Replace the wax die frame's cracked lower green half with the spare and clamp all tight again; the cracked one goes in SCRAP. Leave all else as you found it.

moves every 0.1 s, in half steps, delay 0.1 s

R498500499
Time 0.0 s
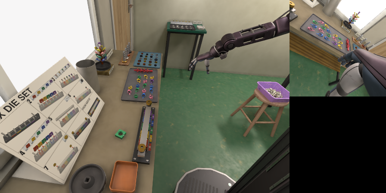C539 R581606445500600500408500539080t513490603i518589604m503590605r489590602l476588586e660531421

Rm500499500
Ri498500500m500484499r500491501l500498501
Ri496500500m500463488r500464495l502480506
Ri496500500m501453468r502447473l505455497
Ri497500500m502466463r502458456l506449473
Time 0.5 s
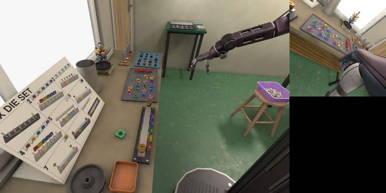C539 R581606445500600500408500539072t513490603i515589604m503561599r489564601l478574591e660531421

Rr502481463l503469461
Rl501491472
Rm500499495l500500487
Rm500500496r500501496l501500495
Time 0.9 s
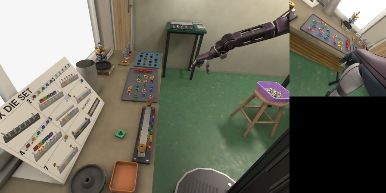C539 R581606445500600500408500539060t513489603i513589604m505536565r491533558l482532553e660531421

B500499505
Rr500500499 B499497519
Rr500500499 B498493538
R498500499 B498490554
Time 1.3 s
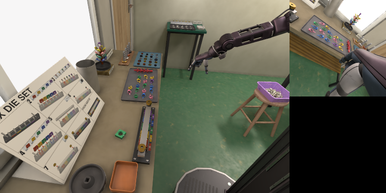C539 R577606444500600500407500536060t513489603i513589604m505537563r492533556l482532550e658531422

B498488564
B498488565
B497489563
B498491552
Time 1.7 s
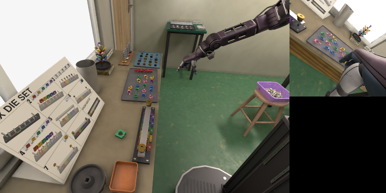C539 R557606438500600500401500517060t513489603i513589604m505537563r492534555l482532550e640531433

B498494536
B499497517
hold
hold
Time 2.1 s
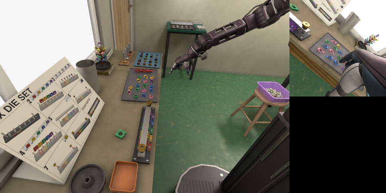C539 R551606435500600500401500510060t513489603i513589604m505537563r492534555l482532550e633531436

hold
hold
hold
R497500496
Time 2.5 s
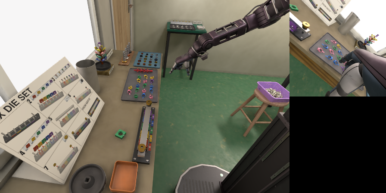C539 R551606435500600500401500511060t513489603i513589604m505537563r492534555l482532550e633531436

R494498490497500501500
R486498479495500502500
R477496470492500503500
R471496460490500502500e479512500
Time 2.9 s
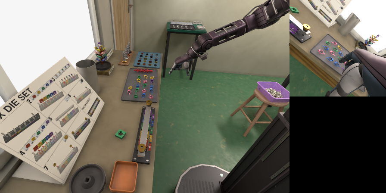C539 R549605433499600498401499511060t513489603i513589604m505537563r492534555l482532550e633532436

R463494451487500502500e474512502
R457490441485500503500e470514502
R451486431482498504500e464518499
R449482421482496504500e460518499
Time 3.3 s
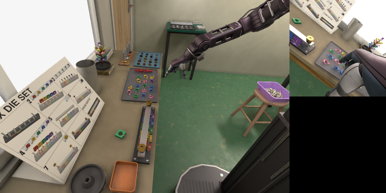C539 R541604421497599487401498511060t513489603i513589604m505537563r492534555l482532550e627536435

R444476414479496505500e453518500
R440470407478496504500e445518501
R440464400478494504500e439514500
R443458398478492502500e435510499
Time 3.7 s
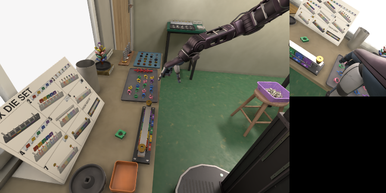C539 R531599406495597475400497508060t513489603i513589604m505537563r492534555l482532550e619539435

R445450394478490502500e429506501
R450446397481488501500e425500501
R455440397484488501500e422494502
R463436399487486500500e419486500
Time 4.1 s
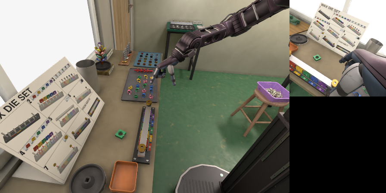C539 R521590386496593462400497502060t513489603i513589604m505537563r492534555l482532550e606541435

R470436403488486496500e417478499
R479436412493486496500e419470500
R486438420497488496500e419460500
R493440428502488496500e422452502
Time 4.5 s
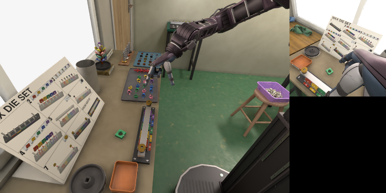C539 R515576365503590457400499492060t513489603i513589604m505537563r492534555l482532550e586536434

R498444440505490496500e426446499
R503448452509490496500e432440500
R507454465511494497500e438430501
R507458479515496497500e444426500
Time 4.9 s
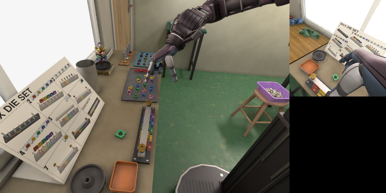C539 R516566356507592462401502486060t513489603i513589604m505537563r492534555l482532550e572524434

R507462490517500498500e453424500
R509464500519502499500e460420499
R509468509519506499500e467418498
R507470517521508500500e475420500
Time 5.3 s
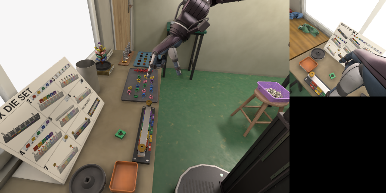C539 R517560356508595471401505488060t513489603i513589604m505537563r492534555l482532550e565513434

R506472523521508500500e481424497
R505472530521510502500e488424498
R505472534520512501500
R505474534519514503500e497436496
